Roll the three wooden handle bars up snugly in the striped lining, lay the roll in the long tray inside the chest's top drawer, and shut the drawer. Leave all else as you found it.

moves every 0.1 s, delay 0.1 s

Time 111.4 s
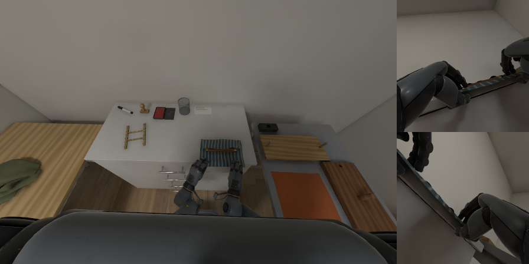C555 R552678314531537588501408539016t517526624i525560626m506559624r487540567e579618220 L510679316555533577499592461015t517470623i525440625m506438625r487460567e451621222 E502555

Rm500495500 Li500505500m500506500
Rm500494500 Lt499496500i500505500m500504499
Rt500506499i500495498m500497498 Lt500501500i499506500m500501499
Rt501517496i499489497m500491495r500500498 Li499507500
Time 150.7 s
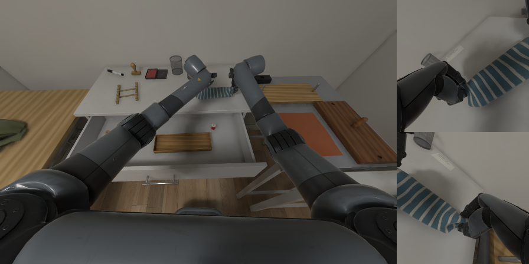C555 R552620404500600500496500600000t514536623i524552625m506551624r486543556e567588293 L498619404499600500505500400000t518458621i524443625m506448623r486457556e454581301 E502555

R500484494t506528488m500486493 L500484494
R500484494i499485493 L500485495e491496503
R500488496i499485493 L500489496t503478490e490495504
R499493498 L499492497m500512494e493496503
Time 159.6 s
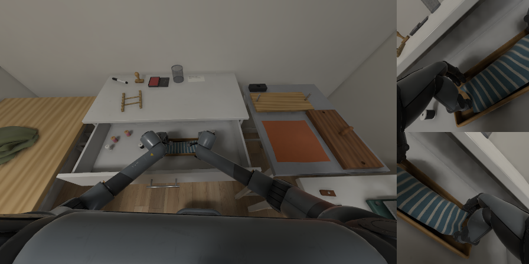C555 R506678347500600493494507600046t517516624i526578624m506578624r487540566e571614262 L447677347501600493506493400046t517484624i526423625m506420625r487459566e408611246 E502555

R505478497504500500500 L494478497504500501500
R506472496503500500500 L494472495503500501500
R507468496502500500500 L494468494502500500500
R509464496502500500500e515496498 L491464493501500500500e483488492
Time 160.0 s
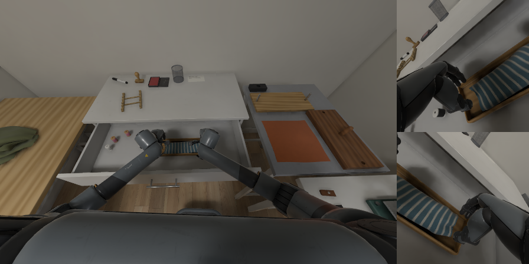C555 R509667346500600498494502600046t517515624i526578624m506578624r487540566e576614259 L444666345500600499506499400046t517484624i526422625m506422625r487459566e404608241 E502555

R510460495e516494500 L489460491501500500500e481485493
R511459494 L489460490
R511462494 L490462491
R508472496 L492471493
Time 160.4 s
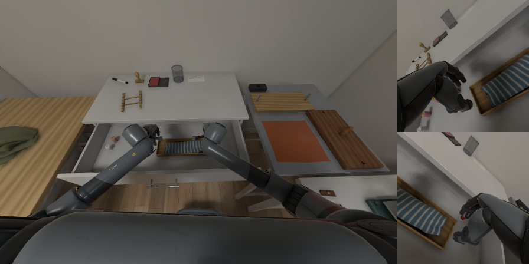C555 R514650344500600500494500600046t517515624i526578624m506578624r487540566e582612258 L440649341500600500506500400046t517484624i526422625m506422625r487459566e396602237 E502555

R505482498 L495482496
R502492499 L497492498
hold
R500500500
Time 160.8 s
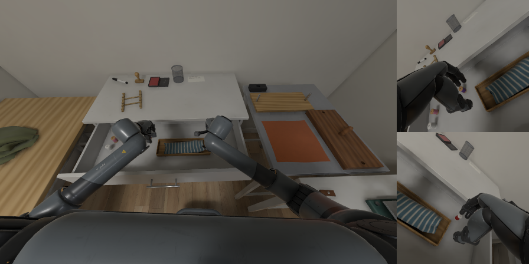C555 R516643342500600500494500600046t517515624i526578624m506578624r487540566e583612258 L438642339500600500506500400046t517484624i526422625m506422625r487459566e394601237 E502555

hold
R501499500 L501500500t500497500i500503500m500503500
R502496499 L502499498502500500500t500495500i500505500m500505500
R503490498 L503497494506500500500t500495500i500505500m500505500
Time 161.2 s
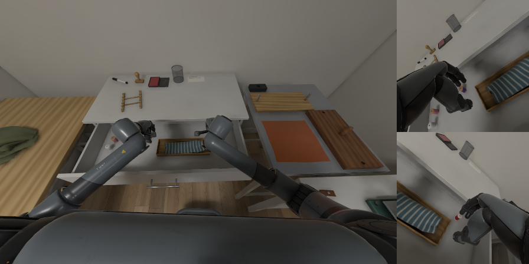C555 R516642342500600500494500600046t517515624i526578624m506578624r487540566e584611258 L439642339500600501506501400042t517482624i526425625m506424625r487459566e394601236 E502555

R506482496 L505494489510500500500t500495500i500505500m500505500
R508474494 L507491485514500501500t500496500i500505500m500505500
R510471494 L508489482517500501500t500496500i500505500m500505500
R509473494e508495504 L509489481518501501500t500496500i499505500m500505500
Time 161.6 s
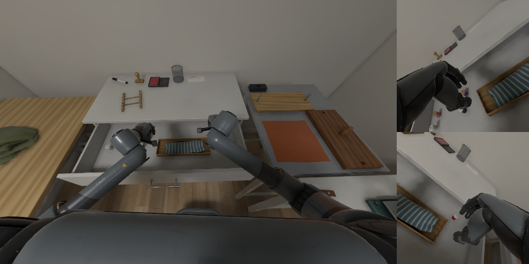C555 R519632340500600500494500600046t517515624i526578624m506578624r487540566e586610258 L441639334499598521506521402030t517477624i526431625m506430625r487459566e396602223 E502555

R507480496 L510490481518501501500t500496500i499505500m500505500
R505487498 L510491480518500500500t500496500i499505500m500505500
R503493499 L509494475518500500500t500495500i499506500m500505500
L509498471517501500500t500495500i499506500m500505500
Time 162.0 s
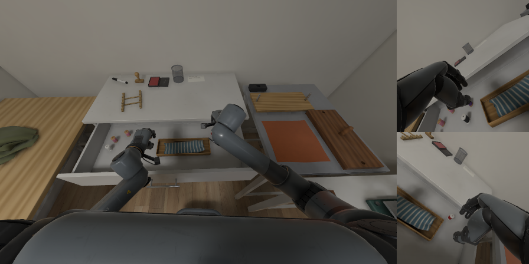C555 R522626339500600500494500600046t517515624i526578624m506578624r487540566e588609259 L445634325498589546505546411019t517472624i525437625m506436625r487459566e406603202 E502555

L508502471513501500500t500495500i499506500m500505500e540493449
L507504474509500500500t500495500i499506500m500506500e540491458
L505505477508500500500t500495500i499506500m500506500e544490463
L504506477507500501500t500495500i499506500m500506500e529486470
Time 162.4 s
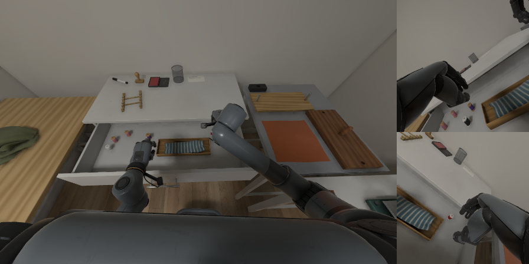C555 R522626339500600500494500600046t517515624i526578624m506578624r487540566e588609259 L448635314497580560504560420006t517466624i524445625m506443625r487459566e424599182 E502555

L506510471507500501500t500495500m500506500e486477484
L507510466509500500500t500495500
L507510463511501499500t500495499i500501499
L508511458512501499500i500502499m500502499
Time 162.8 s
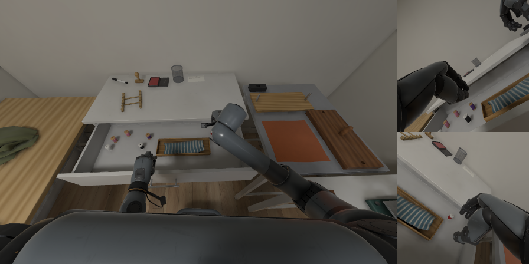C555 R522626339500600500494500600046t517515624i526578624m506578624r487540566e588609259 L451639300496572569503570428000t517461624i524448625m506449625r487459566e413588179 E502555

L510513454513501500500t501488496i499507497m500506497r500500498
R501500500 L510519458511500500500t502486495i499508497m500507496r500500497e488496507
L507527467509500500500t501495498i500504498m500502498r500500497e496508510
L504537482t501498499i500502499m500499500r500500497
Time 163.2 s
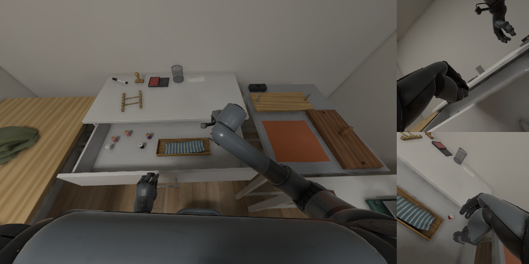C555 R521626339500600500494500600046t517515624i526578624m506578624r487540566e587609260 L455646283497559581503581441000t517459623i524449625m506451624r487459564e406585181 E502555

L501544495502500500500r500500497
L500541506
L500532513r500499499
L500522517
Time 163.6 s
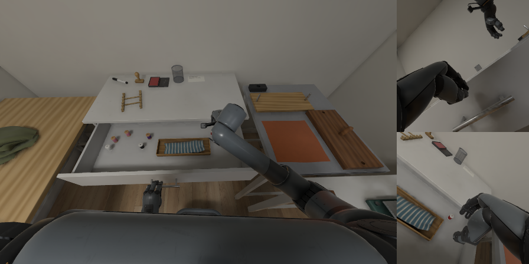C555 R522626339500600500494500600046t517515624i526578624m506578624r487540566e588609259 L455663284496557582503582443000t517459623i524448625m506450624r487459561e410596188 E502555

L499513520
L499506521e504510508
L499501522e503508507
L499500529t500498499i500501500m500499500e502509512
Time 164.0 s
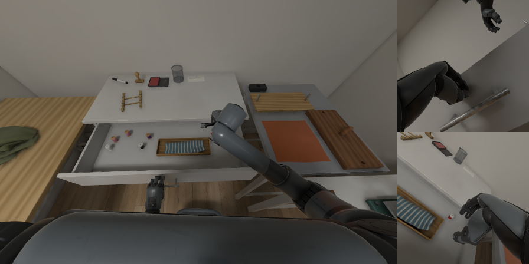C555 R522626339500600500494500600046t517515624i526578624m506578624r487540566e588609260 L455667293496558582503582443000t517461623i524450624m506452623r487458561e412601193 E502555

L498500538e502512517
L498501546i500499500e503515522
L498501551e503517526
L497501552e504517529
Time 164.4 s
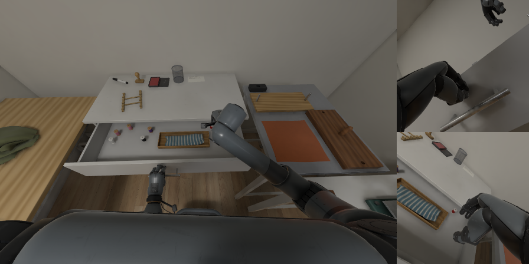C555 R522626339500600500494500600046t517515624i526578624m506578624r487540566e588609260 L454667310496557582503582443000t516461623i524450624m506452623r487458561e413607202 E502555

L497501552e505516530
L498500551m500499501e506514531
L498500551e506513533
L498501552e506512535
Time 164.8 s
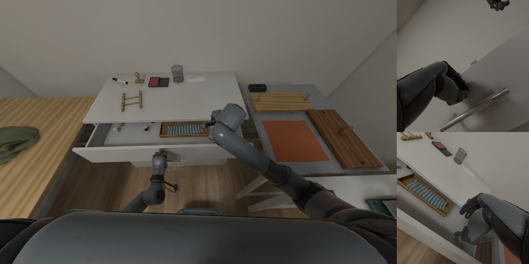C555 R522626339500600500494500600046t517515624i526578624m506578624r487540566e588609260 L453667331496557582503582443000t516461623i524450624m506452623r487458561e415613215 E502555

L498501552499501501500e506510537
L498501551e507508538
L498501549
L498500542
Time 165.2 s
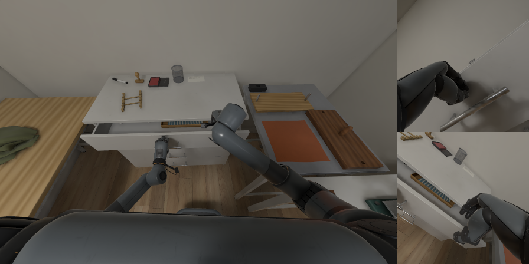C555 R522626339500600500494500600046t517515624i526578624m506578624r487540566e588609260 L452667351496558582502582442000t516461623i524450624m506452623r487458561e418617231 E502555

L498500535
L499500526
L499500520
L499500517
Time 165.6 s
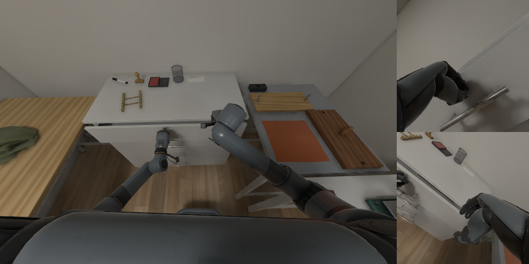C555 R522626339500600500494500600046t517515624i526578624m506578624r487540566e588609260 L452667363496558582502582442000t516461623i524449624m506452623r487458561e420617241 E502555

L499500517
L499501517
L499501517
L499501513
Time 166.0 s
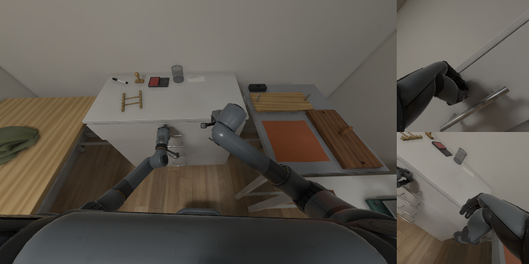C555 R522626339500600500494500600046t517515624i526578624m506578624r487540566e588609260 L452667369496558582502582442000t516461623i524449624m506452623r487458561e421617247 E502555

L499501509
hold
Lt501497500i500502500
hold
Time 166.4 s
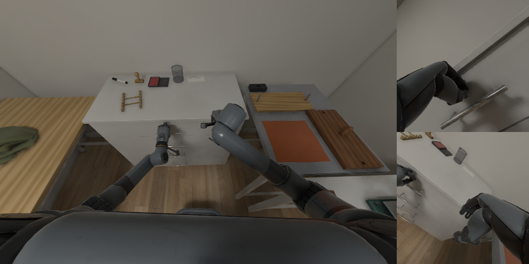C555 R522626339500600500494500600046t517515624i526578624m506578624r487540566e588609259 L451667371496558581502581442000t517460623i524448624m506451624r487458561e422616249 E502555

hold
hold
hold
L500498496
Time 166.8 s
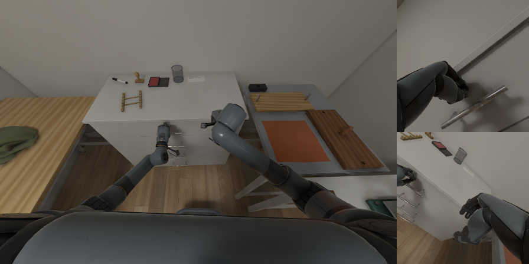C555 R522626339500600500494500600046t517515624i526578624m506578624r487540566e588609259 L451667371496558581502581442000t517460623i524448625m506451624r487458561e422616249 E502555

L499497491
L498496483e496502481
L499494477e495502474
L498493472e493500471
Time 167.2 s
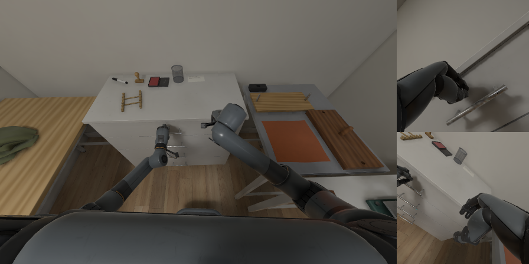C555 R522626339500600500494500600046t517515624i526578624m506578624r487540566e588609259 L451665364496558581502581442000t517460623i524448625m506451624r487458561e420617241 E502555

L497491471e491498470
L496491470t500505501i501494501m500491502r500501502e490497470
L495491469t500521501i502478501m500479502r500501504e490495470
L494490469t500527500i503469500m500469501r500501505
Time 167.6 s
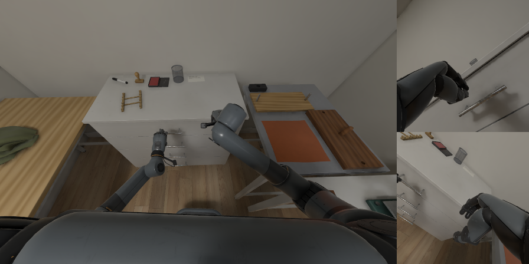C555 R522626339500600500494500600046t517515624i526578624m506578624r487540566e588609259 L449661351496558581502581442008t517466624i524442626m506442625r487459563e416615227 E502555

L494490470t500526499i502476499m500478499
L494491472i501485499m500484499r500500502
L495492474
L496494481
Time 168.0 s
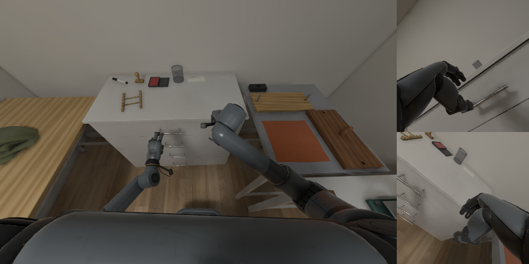C555 R522626339500600500494500600046t517515624i526578624m506578624r487540566e588609259 L447657338496558581502581442058t517491623i527416625m506417625r487460566e411611216 E502555

L498497489
L499499495
hold
hold
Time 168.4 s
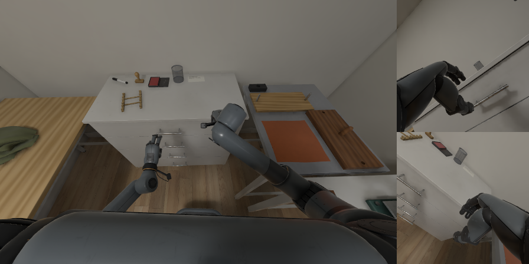C555 R522626339500600500494500600046t517515624i526578624m506578624r487540566e588609259 L447656335496558581502581442060t517492623i527415625m506415625r487459566e410610213 E502555

hold
hold
hold
hold
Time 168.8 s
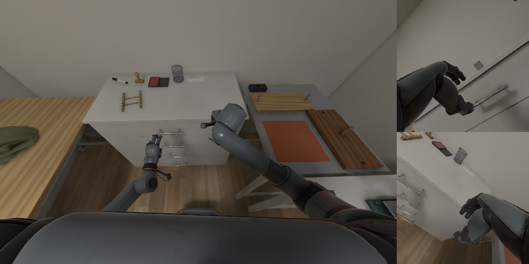C555 R522626339500600500494500600046t517515624i526578624m506578624r487540566e588609259 L447656335496558581502581442060t517492623i527415625m506415625r487459566e410610213 E502555

hold
hold
hold
hold
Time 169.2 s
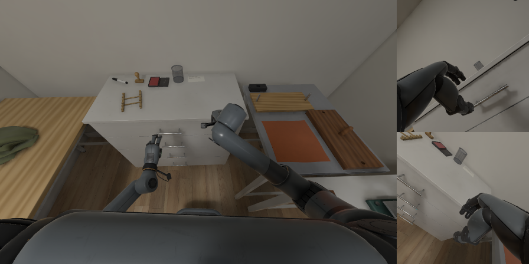C555 R522626339500600500494500600046t517515624i526578624m506578624r487540566e588609259 L447656335496558581502581442060t517492623i527415625m506415625r487459566e410610213 E502555

done
